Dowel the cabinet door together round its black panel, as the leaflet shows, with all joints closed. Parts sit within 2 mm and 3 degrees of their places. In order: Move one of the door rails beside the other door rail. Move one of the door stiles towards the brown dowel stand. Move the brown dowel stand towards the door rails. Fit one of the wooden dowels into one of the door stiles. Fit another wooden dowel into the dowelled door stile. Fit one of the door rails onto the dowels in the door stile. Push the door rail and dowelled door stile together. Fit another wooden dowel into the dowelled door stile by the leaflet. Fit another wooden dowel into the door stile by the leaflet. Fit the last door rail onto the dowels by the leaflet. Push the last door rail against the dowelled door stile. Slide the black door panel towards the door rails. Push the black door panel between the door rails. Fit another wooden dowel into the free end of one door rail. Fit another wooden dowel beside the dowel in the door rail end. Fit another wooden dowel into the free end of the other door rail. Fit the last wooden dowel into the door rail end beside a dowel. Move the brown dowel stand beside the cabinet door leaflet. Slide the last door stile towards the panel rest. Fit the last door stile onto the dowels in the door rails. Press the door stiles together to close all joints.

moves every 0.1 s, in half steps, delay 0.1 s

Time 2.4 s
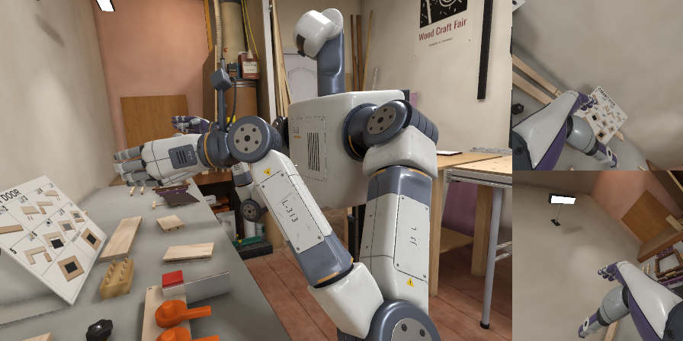C510 R419493514406495466468474591096t515488623i521606624m504606625r487607622l472604602e492583503 L449508374441504581580485559096t515512623i521394624m504394625r487393622l472396602e537572324

hold
R500496500 L500494500
R500482500e500482500 L500482500e500482500
R500466500e502464499 L500466500e501464502
R500450500e498452501 L500452500e500452500
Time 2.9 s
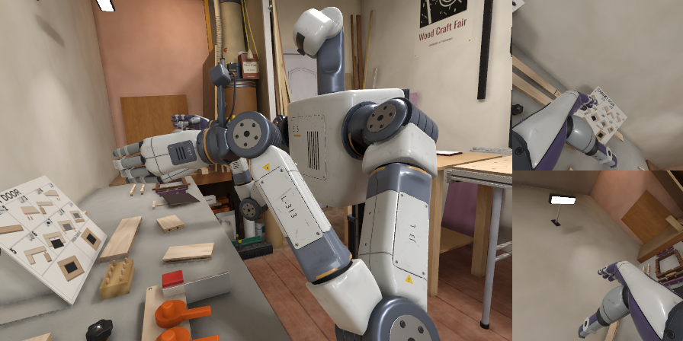C510 R419489514406495466468474591096t515488623i521606624m504606625r487607622l472604602e491580503 L449505374441504581580485559096t515512623i521394624m504394625r487393622l472396602e537568324

R502444499e489446505 L503444501e492448498
R500446500e491448504 L500446500e492450498
R500454500e497454502 L498454501e497454499
R500458500e500456500 L498458501e500456500
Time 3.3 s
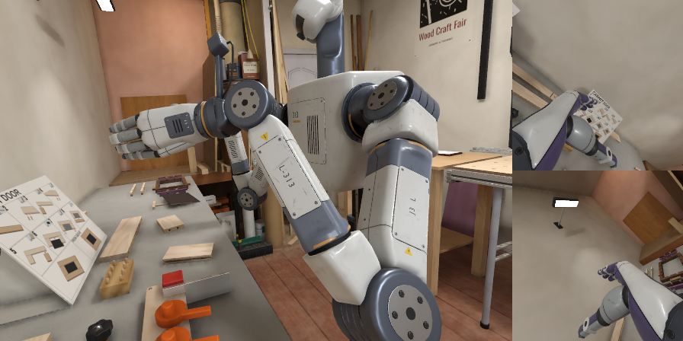C510 R419477514406495466468474591096t515488623i521606624m504606625r487607622l472604602e490569504 L449493374441504581580485559096t515512623i521394624m504394625r487393622l472396602e535558323

R500462500e505460497 L500462500e506460501
R500474500e516470492 L502474499e514468503
hold
hold
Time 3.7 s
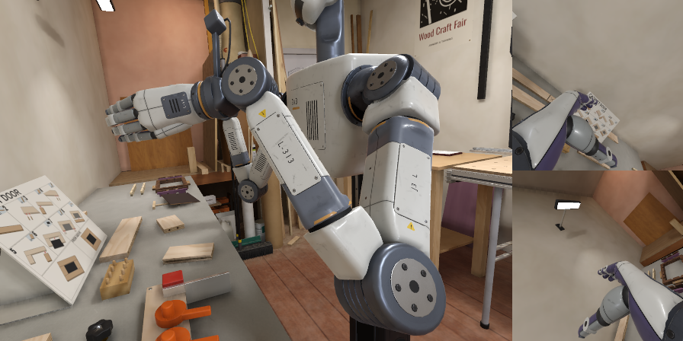C510 R419473514406495466468474591096t515488623i521606624m504606625r487607622l472604602e492563503 L450489374441504581580485559096t515512623i521394624m504394625r487393622l472396602e537552324

hold
hold
hold
hold
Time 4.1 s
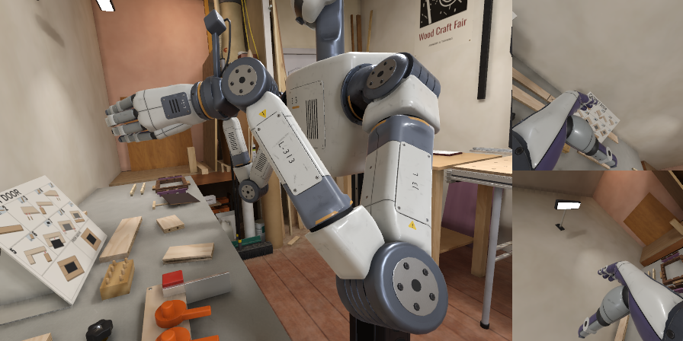C510 R419473514406495466468474591096t515488623i521606624m504606625r487607622l472604602e492564503 L449489374441504581580485559096t515512623i521394624m504394625r487393622l472396602e537552324

B500494492
B500482477
B499472464
L494498516 B500471463
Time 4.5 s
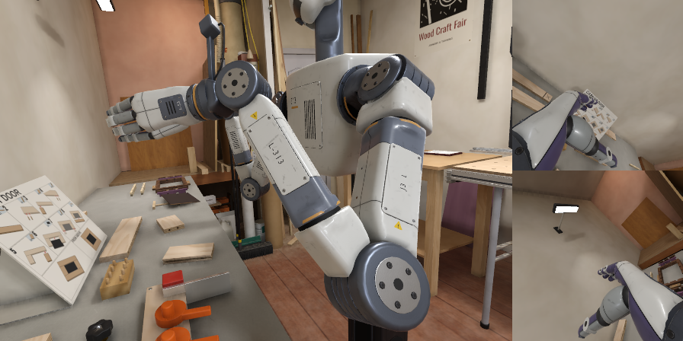C510 R422472526404495471474474593096t515488623i521606624m504606625r487607622l472604602e494563513 L444489385446504584583485554096t515512623i521394624m504394625r487393622l472396602e529552331

B501481475
hold
hold
hold
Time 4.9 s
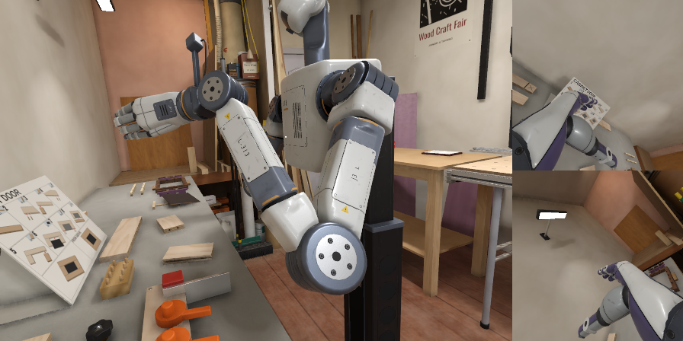C510 R424473538403495475478474594096t515488623i521606624m504606625r487607622l472604602e496564520 L441488396450504586585485550096t515512623i521394624m504394625r487393622l472396602e522552338

hold
hold
hold
hold
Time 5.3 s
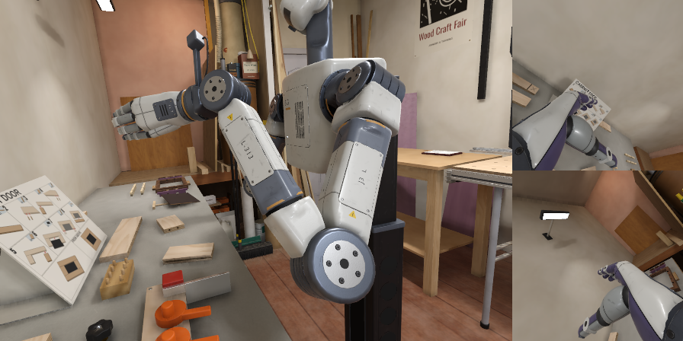C510 R424474540403495476478474594096t515488623i521606624m504606625r487607622l472604602e496563520 L440488397450504586585485550096t515512623i521394624m504394625r487393622l472396602e522552337

hold
hold
hold
hold
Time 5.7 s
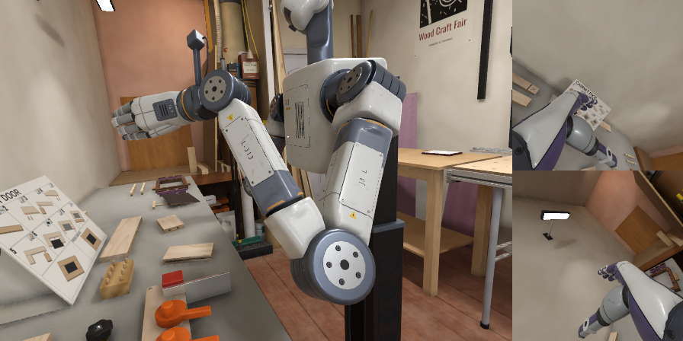C510 R424473538403495476478474594096t515488623i521606624m504606625r487607622l472604602e496563520 L441488396450504586585485550096t515512623i521394624m504394625r487393622l472396602e522552337

R497500499
R493498486504496499500
R485498471508492497500
R478498457514488495500e491494504
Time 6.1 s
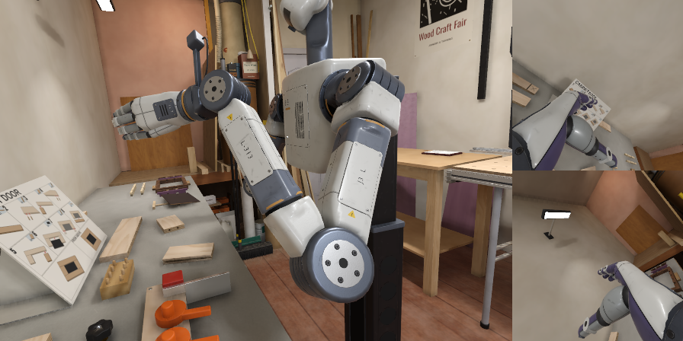C510 R423473536404496473475472593096t515488623i521606624m504606625r487607622l472604602e495563520 L440488396450504586585485550096t515512623i521394624m504394625r487393622l472396602e522552337

R470496445518484495500e484492501
R466496431523480494500e482490505
R463498414527476494500e481488508
R464502396533472492500e480486509
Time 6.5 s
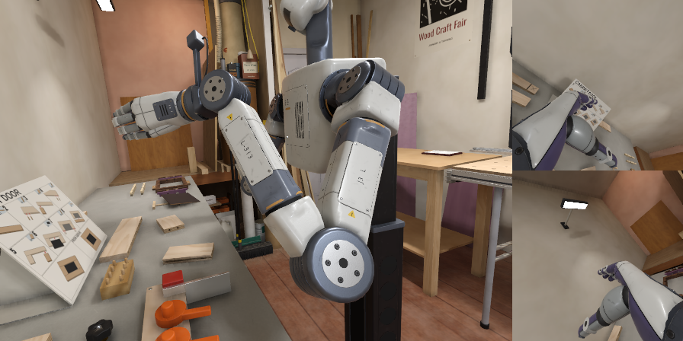C510 R416473521408506460462460583096t515488623i521606624m504606625r487607622l472604602e492561521 L440488396450504586585485550096t515512623i521394624m504394625r487393622l472396602e522552337

R463506385539468493500e477484508
R467512373544464494500e476482511
R472520362547462495500e475480512
R478530353550460495500e473478513
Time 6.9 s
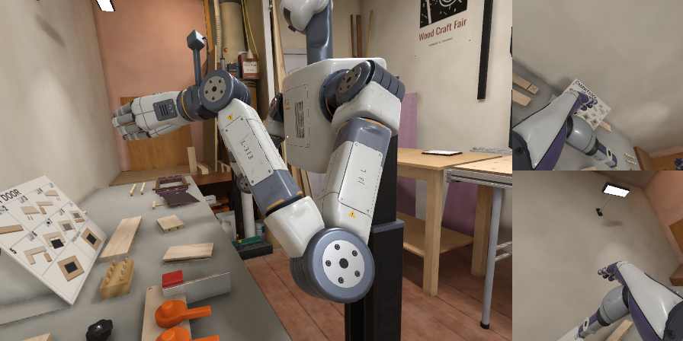C510 R409476495421524444442441556096t515488623i521606624m504606625r487607622l472604602e487558523 L440488396450504586585485550096t515512623i521394624m504394625r487393622l472396602e522552337

R488540349554460497500e473476513
R500552346559456499500e471474515
R508566347560454500500e472472516
R520580354560454500500e473472518
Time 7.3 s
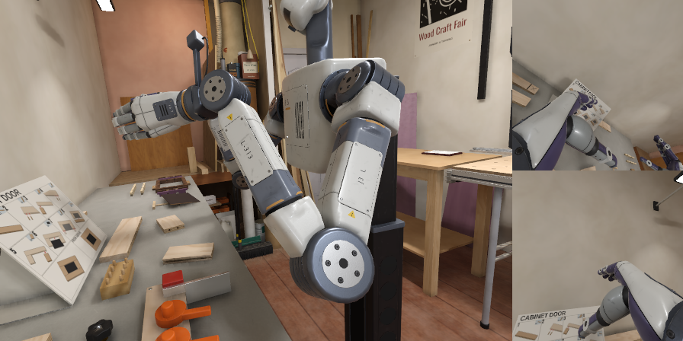C510 R409487464439550438431428510096t515488623i521606624m504606625r487607622l472604602e481553526 L440488396450504586585485550096t515512623i521394624m504394625r487393622l472396602e522552337

R530592362562452502500e473470518
R537598376561452505500e473468518
R542596390556454508500e472464516
R545590402550456510500e470462516
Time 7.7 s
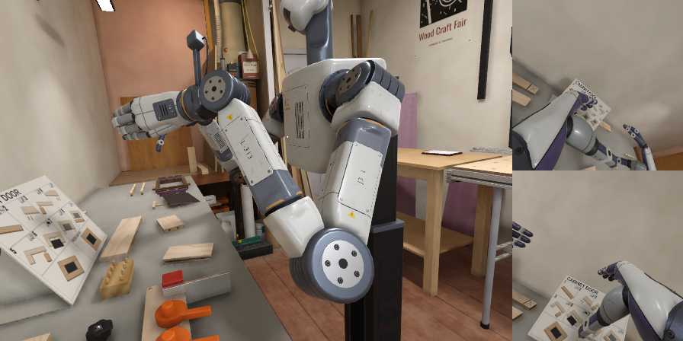C510 R416507438456573448439433458096t515488623i521606624m504606625r487607622l472604602e475546529 L440488396450504586585485550096t515512623i521394624m504394625r487393622l472396602e522552337

R546584418544458511500e470458516
R547588430542460513500e471458517
R545594445541462511500e472458516
R542598462540464509500e477458516
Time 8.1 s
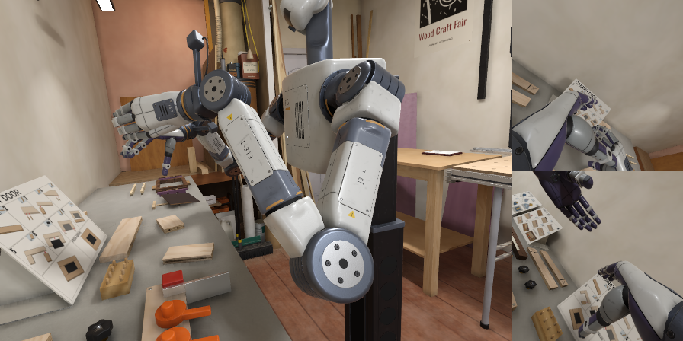C510 R427528423463585463463450422096t515488623i521606624m504606625r487607622l472604602e469538532 L440488396450504586585485550096t515512623i521394624m504394625r487393622l472396602e522552337

R539600479539466508500e481458518
R538598491536468507500e483460518
R533596502533472506500e485464517
R529590511532474505500e487466516
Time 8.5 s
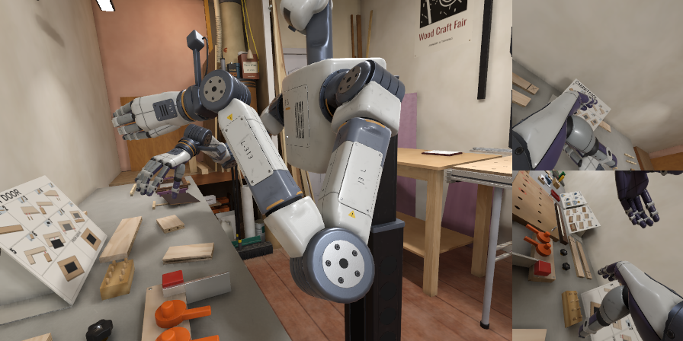C510 R434549422464591478483471406096t515488623i521606624m504606625r487607622l472604602e466530535 L440488396450504586585485550096t515512623i521394624m504394625r487393622l472396602e522552337

R527584518528478503500e490468514
R524580525526480502500e493468514
R521572527523482502500e495472513
R517562529522484500500e495476511
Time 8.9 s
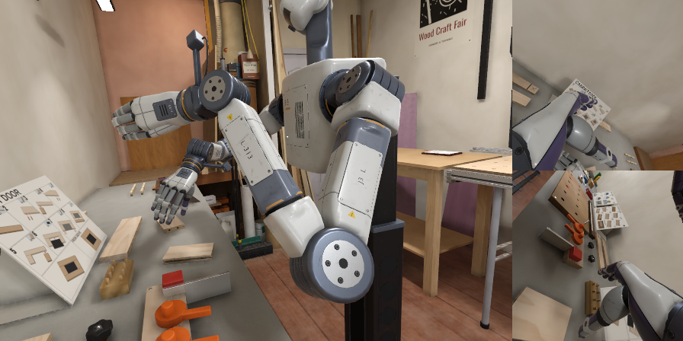C510 R439565428465593490497488401096t515488623i521606624m504606625r487607622l472604602e464524538 L440488396450504586585485550096t515512623i521394624m504394625r487393622l472396602e522552337

R515554529519486499500e496480512
R511544527514490500500e497482509
R508536523512492499500e498486508
R507524517509494499500e499490506
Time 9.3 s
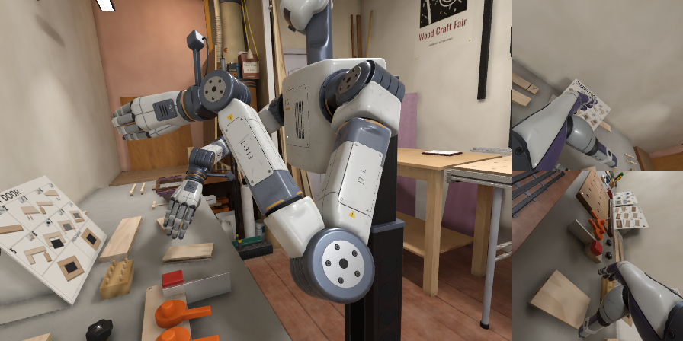C510 R441573433466594496504497400096t515488623i521606624m504606625r487607622l472604602e463521540 L440488396450504586585485550096t515512623i521394624m504394625r487393622l472396602e522552337

R505516511504496499500e499494503
R502508506503498501500
hold
hold
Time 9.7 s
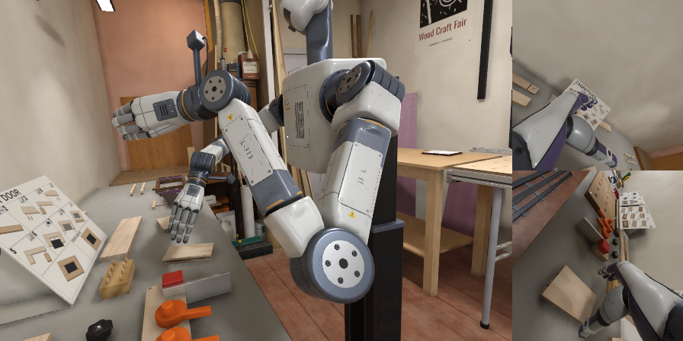C510 R441575434466594498506500400096t515488623i521606624m504606625r487607622l472604602e463520540 L440488396450504586585485550096t515512623i521394624m504394625r487393622l472396602e522552337

hold
R501526497t500503501i500499500m500499500r500497500l500498501
R501552497t500511503i500495502m500497501
R501566497t500505502i500497501m500498500
R501560497t500499500i500499501m500498500
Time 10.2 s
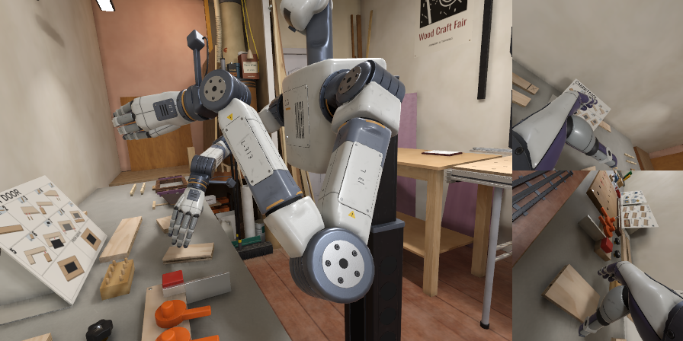C510 R442581434466594498506500400095t515494625i521603625m504605626r488604622l472602603e464524539 L440488396450504586585485550096t515512623i521394624m504394625r487393622l472396602e522552337

R502552499i500501500
R500538500
R500520500
hold
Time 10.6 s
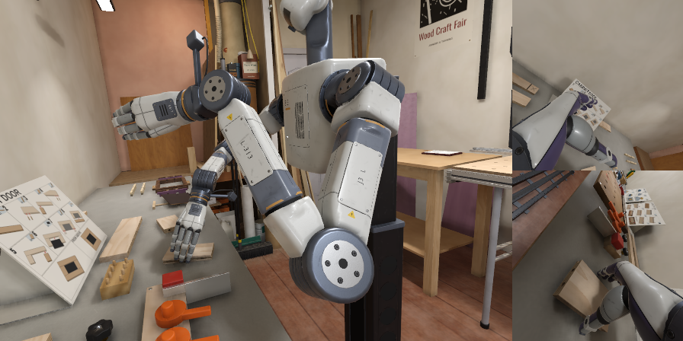C510 R441591434466594498506500400096t515491624i521603625m504603625r488604622l472602603e466527538 L440488396450504586585485550096t515512623i521394624m504394625r487393622l472396602e522552337

hold
Rt500507501i500495501m500495500r500494500l500498501
Rt500513501i500488501m500489500r500488500l500493503
Rt500512500i500488500m500489500r500488500
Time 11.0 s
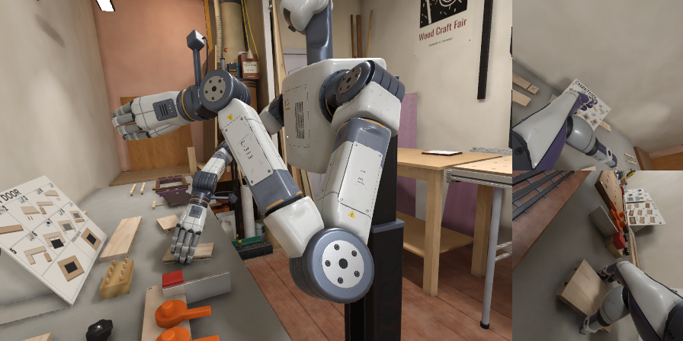C510 R442591434466594498506500400085t515497625i521597626m504598625r488598622l472600604e466527538 L440488396450504586585485550096t515512623i521394624m504394625r487393622l472396602e522552337

Rt500509499i500492499m500489500r500495500l500495503
Rt500495500i500504500m500495500r500495500l501493503
Rt500506501i500499501m500499500
R500500500t500521500i500492500m500498499
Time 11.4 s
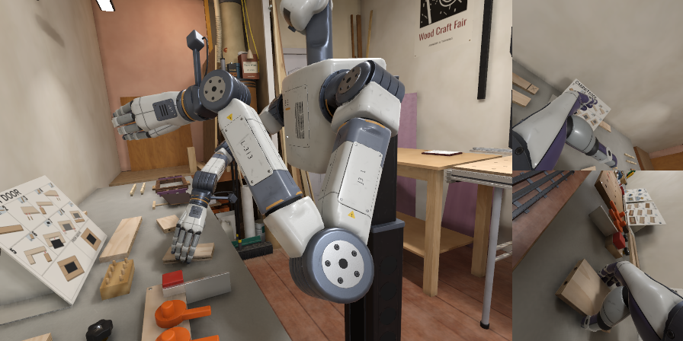C510 R442591434466594498506500400077t515501625i521593626m504592626r488589622l473590609e466527538 L440488396450504586585485550096t515512623i521394624m504394625r487393622l472396602e522552337

Rt501535497i500483500m500493499
Rt501534496i500482500m500488499
Ri499480500m500486499r500498500
Rr500497500
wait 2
R498476501
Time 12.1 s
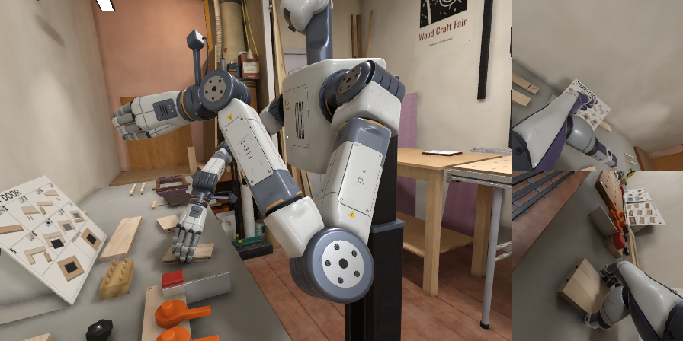C510 R442591434466594498506500400073t516505625i520593626m504593625r487588621l473590609e466527538 L440488396450504586585485550096t515512623i521394624m504394625r487393622l472396602e522552337

R498454508499502498500
R491446533499506498500
R483456564500510500500t500531496r500501500
R478466592500514500500
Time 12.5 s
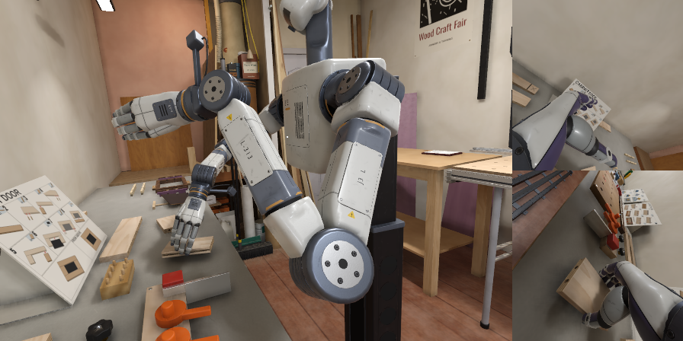C510 R440582440466594499502500400073t516505625i520593625m504593625r487587622l473590609e467521544 L440488396450504586585485550096t515512623i521394624m504394625r487393622l472396602e522552337

R477476605500516500500
R475484606500516500500
R473488607500516500500t501529497i499480500m501492500
R473492607500516500500t501527497i499481500
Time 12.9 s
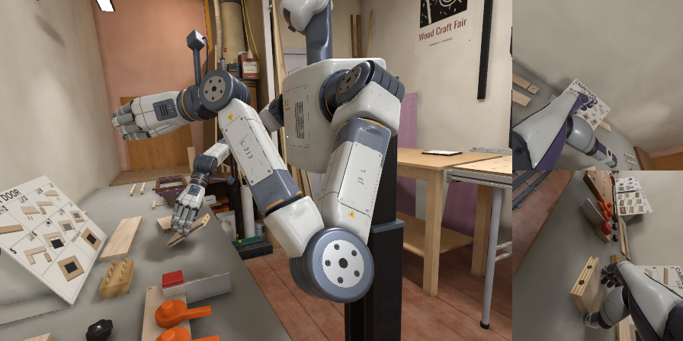C510 R435579459466594502492499400071t515506625i521593625m503589625r487588622l473590609e479510559 L440488396450504586585485550096t515512623i521394624m504394625r487393622l472396602e522552337

R473496607502518499500t501526497m501493499
R471498611502518499500t502525498i499482500m501493499
R472498608500516500500t502524498
R471500611500516500500i499483500
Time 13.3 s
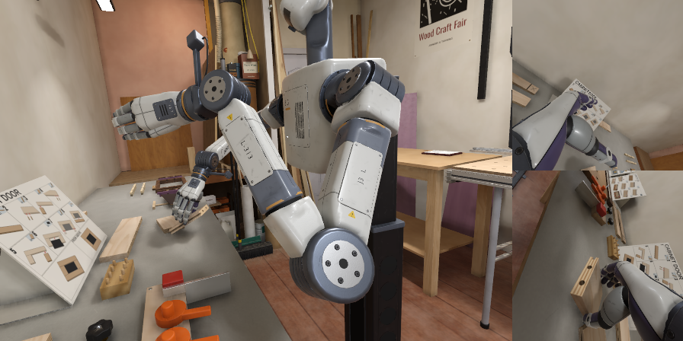C510 R430578482467594506481500402071t514505625i522593625m504589625r487588622l473590609e490500568 L440488396450504586585485550096t515512623i521394624m504394625r487393622l472396602e522552337

R473500610500516500500t502523498
R471502611500518500500i498483500
R473504610502518499500m500494500
R473508610503518501500t502522499
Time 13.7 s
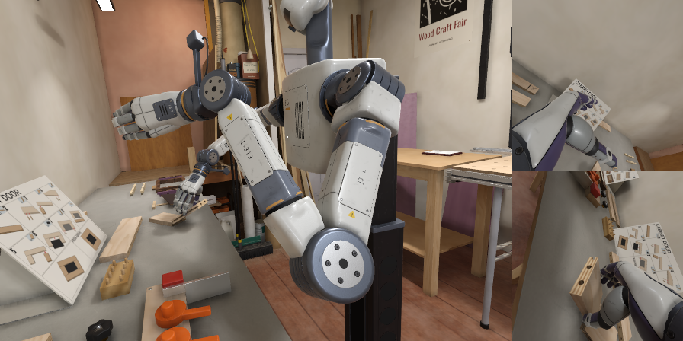C510 R424578507468594510468499405071t515505625i522593625m504589625r487588622l473590609e499493573 L440488396450504586585485550096t515512623i521394624m504394625r487393622l472396602e522552337

R473512610501516502500t501521499i498484501
R472516608500516500500
R473520607502516499500
R476524596500516500500t501523498i499483500
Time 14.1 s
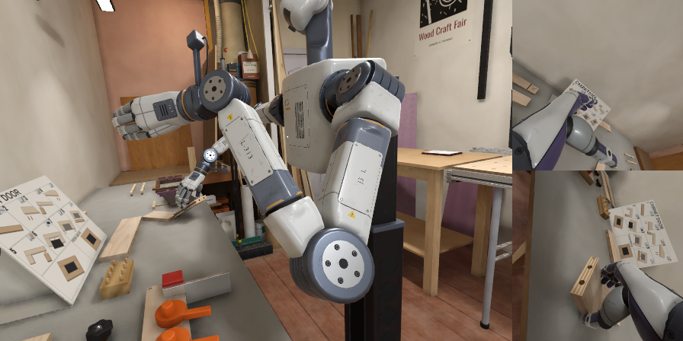C510 R419581527469594514458500409071t515505625i521593626m503589625r487588622l473590609e503490574 L440488396450504586585485550096t515512623i521394624m504394625r487393622l472396602e522552337

R479530584501514502500t502525498i499482500m501494499
R487536552
R496542522502502499500
R499536506
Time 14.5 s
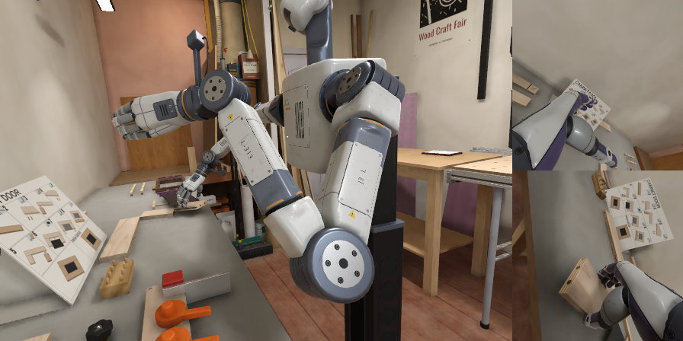C510 R416588541470594516452500413071t515505625i521593626m504589625r487588622l473590609e501492573 L440488396450504586585485550096t515512623i521394624m504394625r487393622l472396602e522552337

R499526503t501519499i499487500m501495500
R501524502t500507500i500496500m500499501
Rt500499500i500502500m500501501r500501500l500501500
R499522503501500494500t500498500i500504500m500504501r500504500l500502500
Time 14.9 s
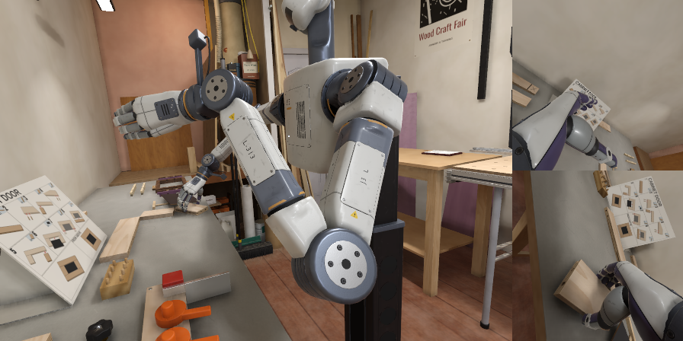C510 R416589541468593516451498413074t515502624i521593625m503589623r487588622l473590609e501492573 L441488396450504586585485550096t515512623i521394624m504394625r487393622l472396602e522552337

Rt500497501i500503501m501506502r500506500l500505498
Rt500489500i500508500m501510501r500515500l500509496
Rt500488499i500504501m501512501r500513500
Rt500492498i500505499m500508500
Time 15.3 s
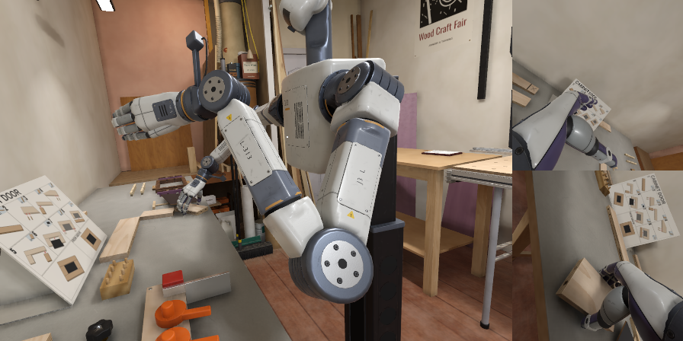C510 R416592541470594516451500413094t515492624i521601626m504602625r487602622l473597606e500493573 L440488396450504586585485550096t515512623i521394624m504394625r487393622l472396602e522552337

Rt500498499m500502500r500502500l499505497
hold
hold
hold
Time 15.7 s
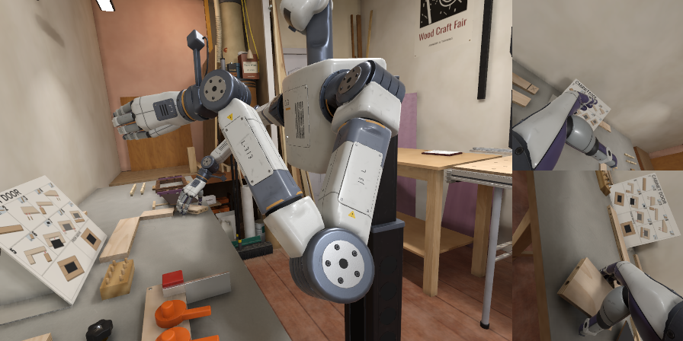C510 R416592541470594517451500413096t515490623i521603625m504604625r487605622l473599605e500493573 L440488396450504586585485550096t515512623i521394624m504394625r487393622l472396602e522552337

hold
R502476499
R498452497
R486438483500506500500
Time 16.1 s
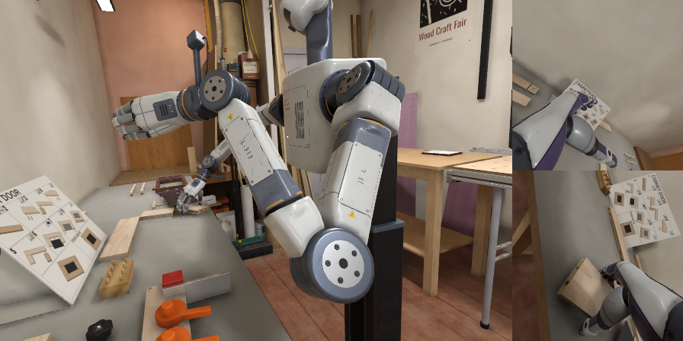C510 R416587541470594517451500413096t515490623i521603625m504604625r487604622l473599605e502491573 L440488396450504586585485550096t515512623i521394624m504394625r487393622l472396602e522552337

R475440464500512500500
R463450445500518500500
R453460438500522500500
R447470429500524500500
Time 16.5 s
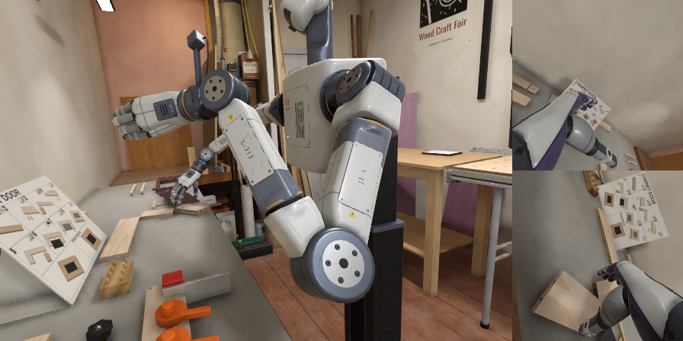C510 R409576532472594520442500418096t515490623i521603625m504604625r487604622l473599605e500492573 L441488396450504586585485550096t515512623i521394624m504394625r487393622l472396602e522552337

R441476424500526500500e444532478
R437484417500530500500
R435490414501530502500
R436498413500530500500
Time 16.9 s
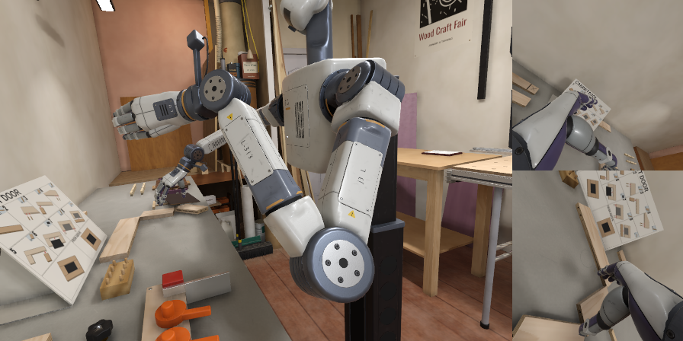C510 R398573518476594524429500430096t515490623i521603625m504604625r487604622l473599605e487500567 L440488396450504586585485550096t515512623i521394624m504394625r487393622l472396602e522552337

R437500414498530501500
R436502413499530503500
R437504414501530502500
R437512414500528500500e422538413
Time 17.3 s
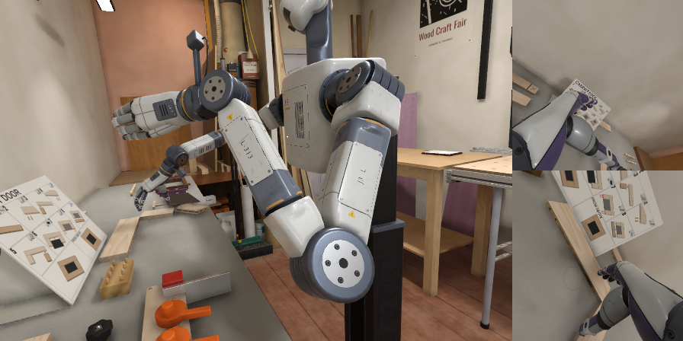C510 R385573500481594528416500446096t515490623i521603625m504604625r487604622l473600605e471510553 L440488396450504586585485550096t515512623i521394624m504394625r487393622l472396602e522552337

R439520416500528500500e426534405
R443526423501526502500
R450528430501524502500
R463524448500518500500
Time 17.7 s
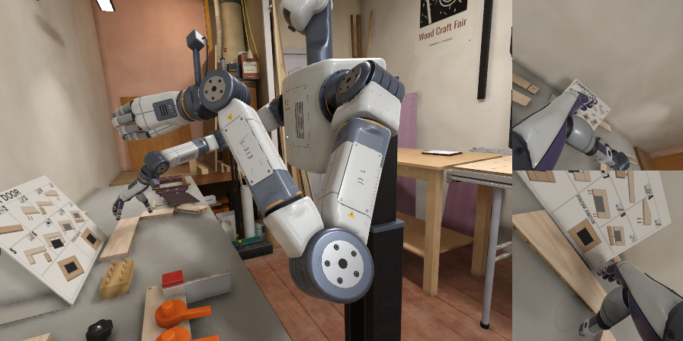C510 R372577482488594532406500465096t515490623i521603625m504604625r487604622l473600605e458516534 L440488396450504586585485550096t515512623i521394624m504394625r487393622l472396602e522552337

R477518465500512500500
R489510483
hold
R500502500
